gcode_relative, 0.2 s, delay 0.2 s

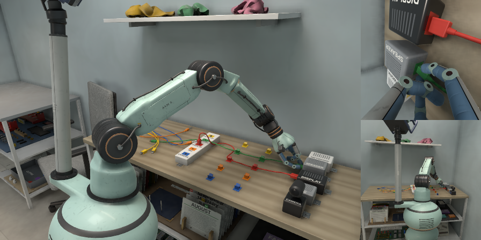R 545 -429 36, 6 -67 -74, 26 73 -63, 22, tips 0 28 101, 11 2 146, -16 7 148. Base. Camera -478 -604 622, 73 57 -37, 60 -80 -3

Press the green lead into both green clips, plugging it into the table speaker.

G91 G1 X-0.4 Y0.4 Z-0.1 A0.1 B0.0 C2.8 S6.8
